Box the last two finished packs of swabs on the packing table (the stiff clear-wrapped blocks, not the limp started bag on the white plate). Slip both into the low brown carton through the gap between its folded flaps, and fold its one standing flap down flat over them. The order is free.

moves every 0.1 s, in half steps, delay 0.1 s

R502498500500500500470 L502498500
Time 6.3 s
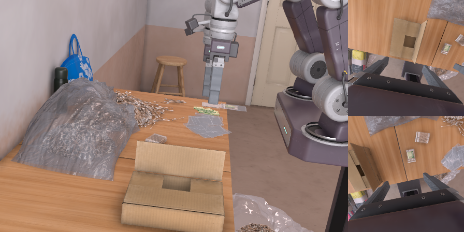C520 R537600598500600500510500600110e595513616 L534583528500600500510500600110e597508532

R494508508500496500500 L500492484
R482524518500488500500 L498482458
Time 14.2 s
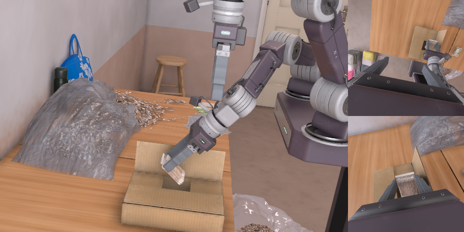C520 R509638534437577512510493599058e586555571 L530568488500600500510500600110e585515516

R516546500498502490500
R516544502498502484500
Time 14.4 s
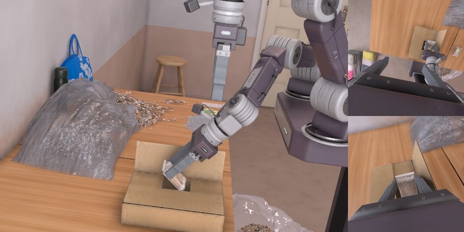C520 R511643534437577512511493599058e586558570 L530568488500600500510500600110e585515516

R516540502496502480500
R514536502496500478500
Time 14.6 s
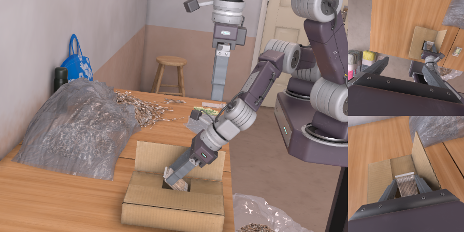C520 R512648534442580512511493599058e585561570 L530568488500600500510500600110e585515516

R514530502496500478500
R510524502498500480505
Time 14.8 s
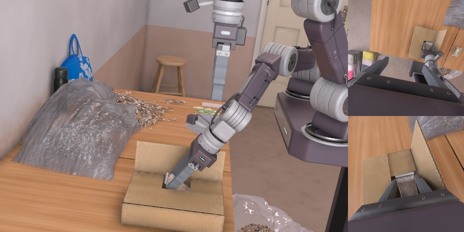C520 R514652534448585511511494599058e583563570 L530568488500600500510500600110e585515516

R508514500498500488500
R504506500
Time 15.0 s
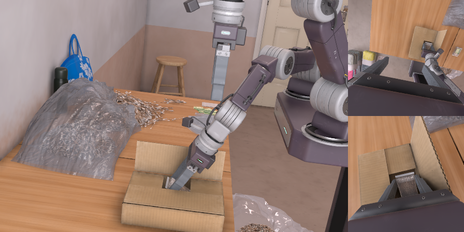C520 R515655534455589511511494599058e582566571 L530568488500600500510500600110e585515516

hold
hold
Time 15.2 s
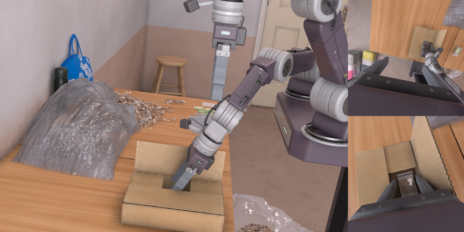C520 R515656533456589510510494599063e581567571 L530568488500600500510500600110e585515516

hold
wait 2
R510480500
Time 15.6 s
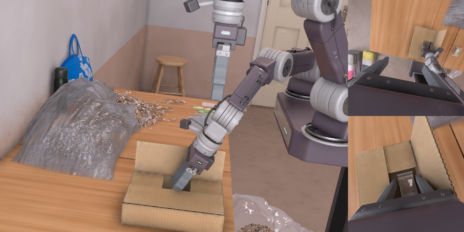C520 R515656533456589510510494599063e581567571 L530568488500600500510500600110e585515516

R520458498
R526440496
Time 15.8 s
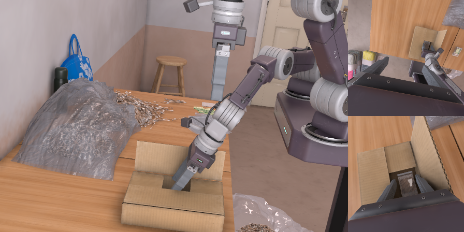C520 R516654533456589510510494599063e582565571 L530568488500600500510500600110e585515516

R524428496500500498500
R512410496500500494500
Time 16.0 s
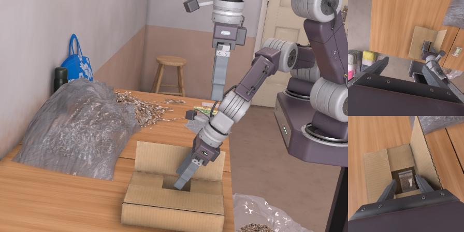C520 R518649533456589510510494599063e583559571 L530568488500600500510500600110e585515516

R500394498502502490500
R490396510502502484500
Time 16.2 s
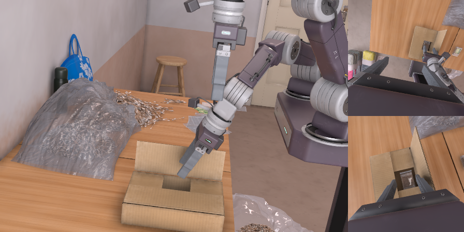C520 R519637532458590510510494599063e585554572 L530568488500600500510500600110e585515516

R488410524500502480500
R486436544498502478500
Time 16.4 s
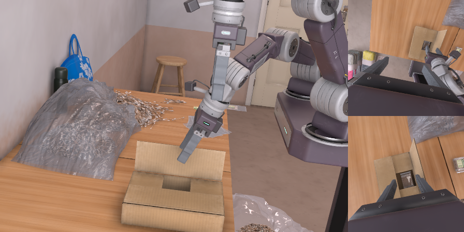C520 R518626533464593510510493599063e584552574 L530568488500600500510500600110e585515516

R488460562498504478500
R490486584498504478500
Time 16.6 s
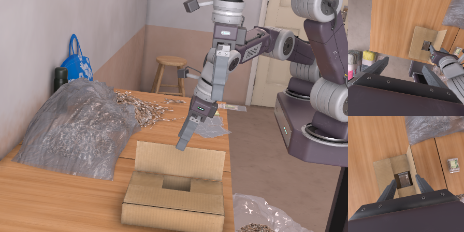C520 R516621538472595510511493599063e581552577 L530568488500600500510500600110e585515516

R494508602498504478518
R496528614498502480500
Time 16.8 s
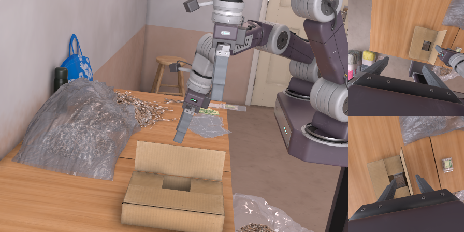C520 R515620547479597509511493599063e578549581 L530568488500600500510500600110e585515516

R498542618496502482500
R498550618496504484500
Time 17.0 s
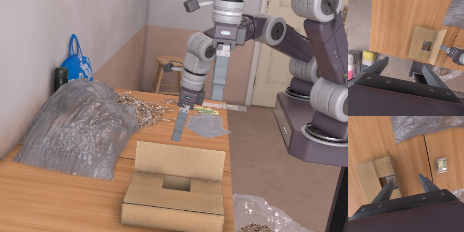C520 R515624559487599508512493599081e575544588 L530568488500600500510500600110e585515516

R500554618496504484500
R500558616496502486500
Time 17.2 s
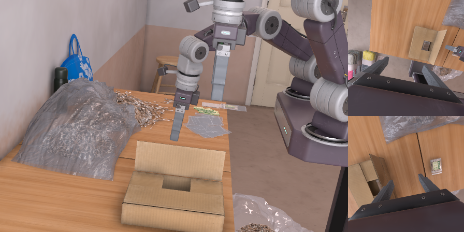C520 R514629571493600506513495599081e573541595 L530568488500600500510500600110e585515516

R500558614496502488500
R500558612496502488500
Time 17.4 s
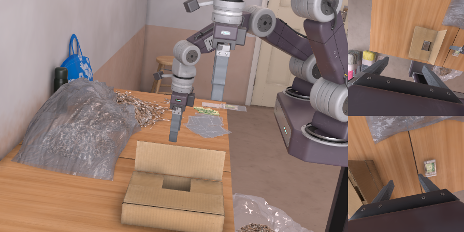C520 R514634581497600505513496599081e570540601 L530568488500600500510500600110e585515516

R500558612496502488500
R498558608494502490500
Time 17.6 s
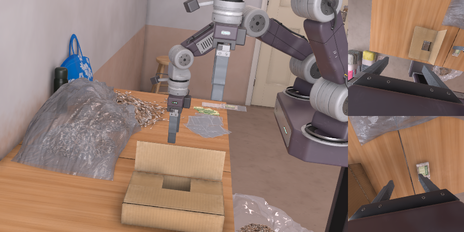C520 R514642595503600503514497599081e566542607 L530568488500600500510500600110e585515516

R498556598494502490500
R498548572496502494500
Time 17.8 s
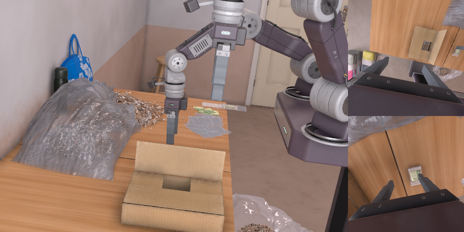C520 R514647604505600501514499599081e563545614 L530568488500600500510500600110e585515516

R498536544
R502520518
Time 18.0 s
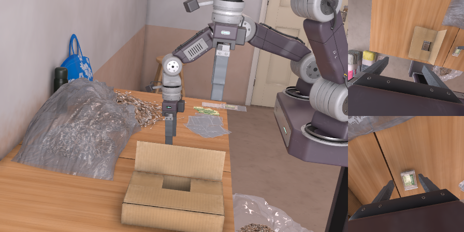C520 R513654613509600498515501599081e560549619 L530568488500600500510500600110e585515516

hold
R502500500500500500500
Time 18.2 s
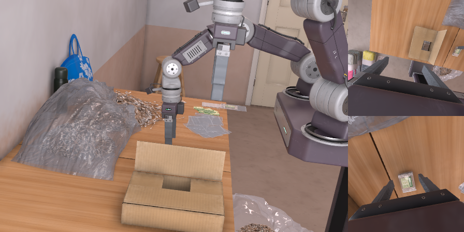C520 R513655614508600498515500599081e560551620 L530568488500600500510500600110e585515516

hold
hold
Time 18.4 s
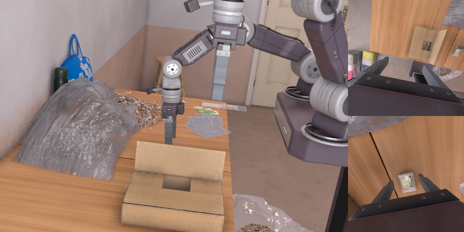C520 R513655614508600498515500599081e560551620 L530568488500600500510500600110e585515516

hold
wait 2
R500498498
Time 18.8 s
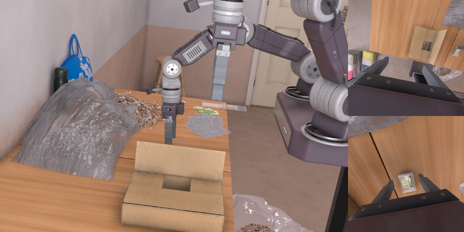C520 R513655614509600498515500599081e559551620 L530568488500600500510500600110e585515516

hold
R502498500
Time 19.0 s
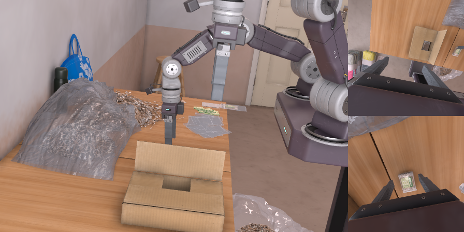C520 R513655614509600498515500599081e559551620 L530568488500600500510500600110e585515516

hold
hold
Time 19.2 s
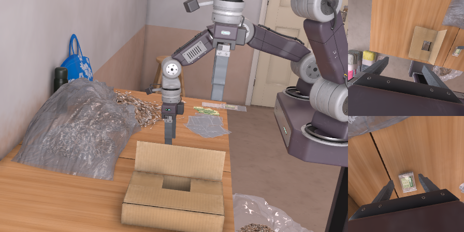C520 R513655614509600498515500599081e559551620 L530568488500600500510500600110e585515516

R502520502
R504540502
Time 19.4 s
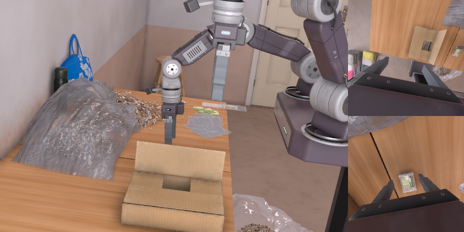C520 R513656614508600498515500599081e559551620 L530568488500600500510500600110e585515516

R504546502
R504538502500502502475
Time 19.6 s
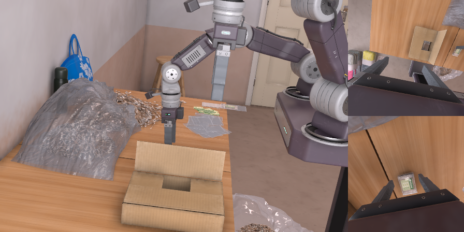C520 R513661614509600498515500599081e558554620 L530568488500600500510500600110e585515516

R504524502
R502508500500500500500
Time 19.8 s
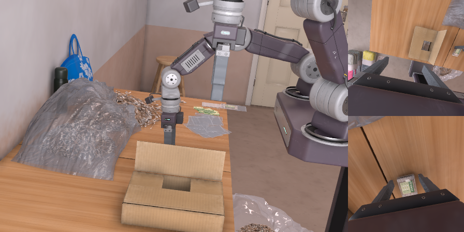C520 R513665614508600498516500599081e558557620 L530568488500600500510500600110e585515516

R502500500
hold
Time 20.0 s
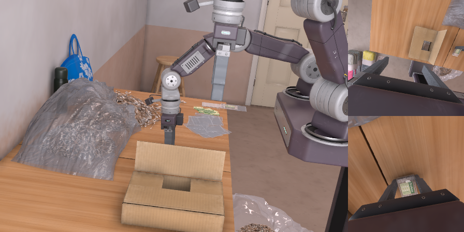C520 R513665614509600498515500599058e557557620 L530568488500600500510500600110e585515516

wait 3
R502476498
R502448490
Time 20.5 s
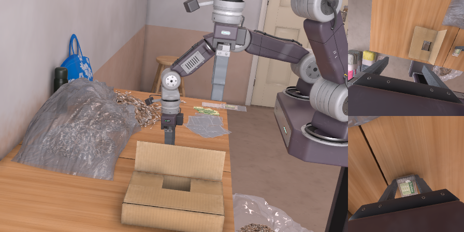C520 R513665614509600498515500599058e557558620 L530568488500600500510500600110e585515516

R504420470500500502500
R504402450500498504500
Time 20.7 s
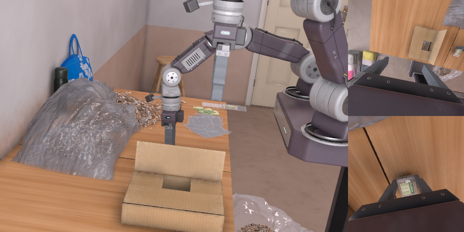C520 R513660613508600498515500599058e559554619 L530568488500600500510500600110e585515516

R502396432500498506500
R502398422498498506500
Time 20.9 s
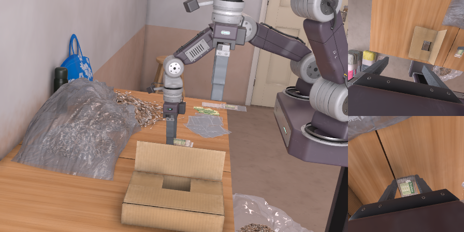C520 R514650608507600499515500599058e562547617 L530568488500600500510500600110e585515516

R502404412498500506500
R500412406500500508500
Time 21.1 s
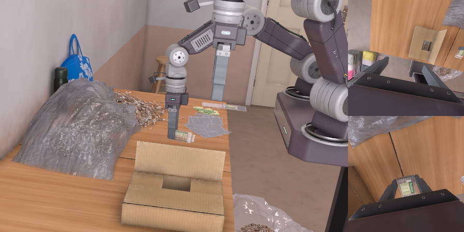C520 R514640600504600499514501599058e566541613 L530568488500600500510500600110e585515516

R500418402500498510500
R500424398500498512500
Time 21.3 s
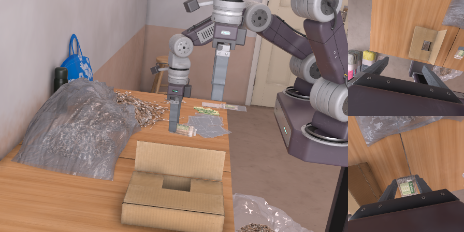C520 R514632592502600498514501599058e569537608 L530568488500600500510500600110e585515516

R500432392500498514500
R498440388500498516500
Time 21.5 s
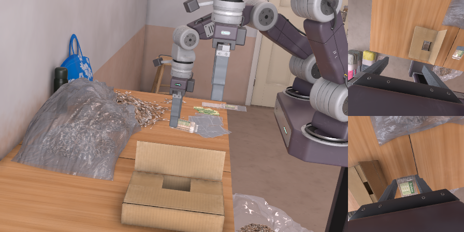C520 R513622579497600499513501599058e572536603 L530568488500600500510500600110e585515516

R496452384502498518500
R494468382502498522500
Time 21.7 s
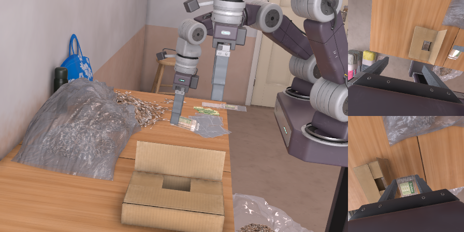C520 R513616567491600500512501599058e574536598 L530568488500600500510500600110e585515516

R494490388504500524500
R496512402504500526500
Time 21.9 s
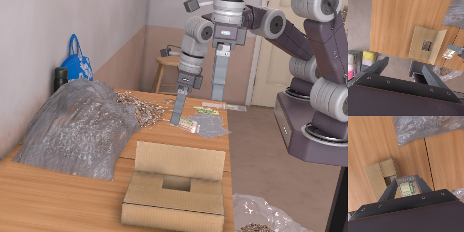C520 R512612554483599501512501599058e576541590 L530568488500600500510500600110e585515516

R494536420504498528500
R492556438504498528500
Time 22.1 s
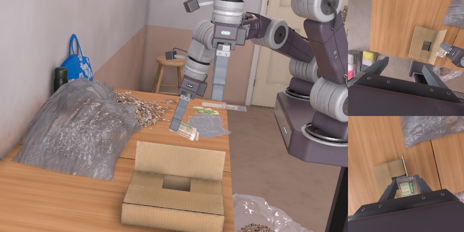C520 R512613543475597503512500599058e577547583 L530568488500600500510500600110e585515516

R490578460506498530500
R490592478506496528500
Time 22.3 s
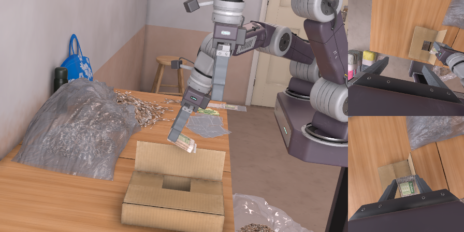C520 R511617538468594505512499599058e579551578 L530568488500600500510500600110e585515516

R494582494504496522500
R496560506502498514500
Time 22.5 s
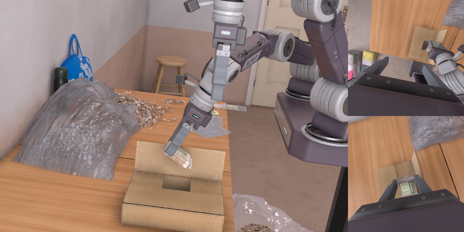C520 R509628534456589507511497599058e581554575 L530568488500600500510500600110e585515516

R498530508
R500510506
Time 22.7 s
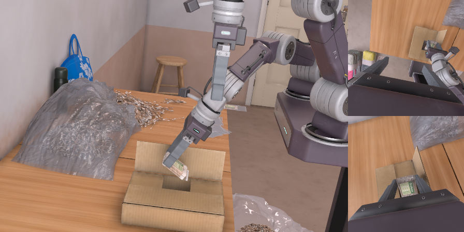C520 R509634533452587508511497599058e582555574 L530568488500600500510500600110e585515516

hold
hold
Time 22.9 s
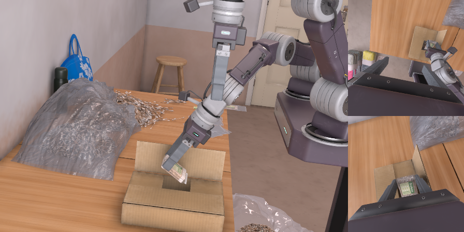C520 R509636534450586508511497599058e582555574 L530568488500600500510500600110e585515516

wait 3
R502498504
hold
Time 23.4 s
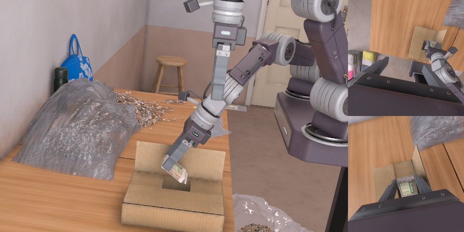C520 R509636534450587508510497599058e582555574 L530568488500600500510500600110e585515516

R502498504
hold
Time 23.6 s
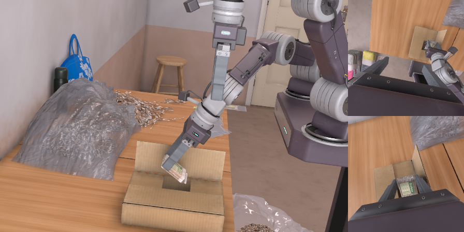C520 R509636534450587508510497599058e582555574 L530568488500600500510500600110e585515516

hold
R500516506502500506500
R502534508502500510500
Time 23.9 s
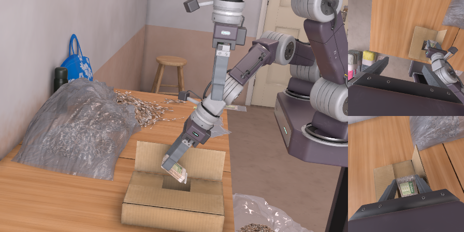C520 R509636534450586508510497599058e582555574 L530568488500600500510500600110e585515516

R508544504500500504500
R516540498498500492500
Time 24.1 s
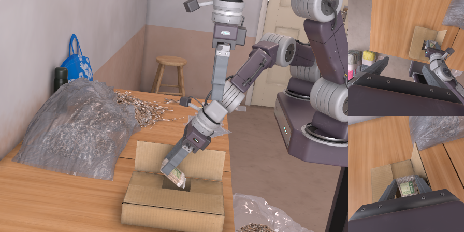C520 R509641535447584509511496599058e582556574 L530568488500600500510500600110e585515516

R520538496498502482500
R520532496496502480500
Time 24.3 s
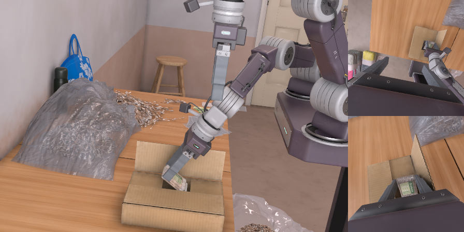C520 R510646535451587508511496599058e581558573 L530568488500600500510500600110e585515516

R518528496496500480500
R516520498498500480505
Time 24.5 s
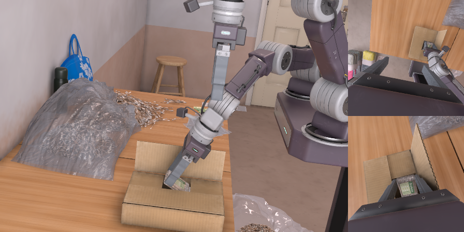C520 R512649534458590508511497599058e580562573 L530568488500600500510500600110e585515516

R512512498
R506504500498500496500
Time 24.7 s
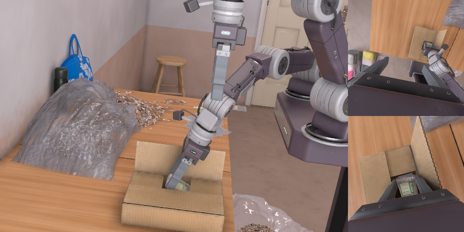C520 R513651534464593507511496599062e579566573 L530568488500600500510500600110e585515516

hold
hold
